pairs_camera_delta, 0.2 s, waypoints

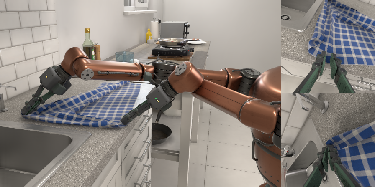R -422 61 981, -71 70 8, 43 35 83, 3. L -47 89 946, -74 54 39, 27 -30 92, 15. Camera 555, 0 -95 -31

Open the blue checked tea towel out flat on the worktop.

R: position x=-1 y=+7 z=+2 rotation rx=-0.1 ry=-0.1 rz=+0.1 grip=+3 | L: position x=+0 y=+3 z=+0 rotation rx=-0.1 ry=+0.1 rz=-0.5
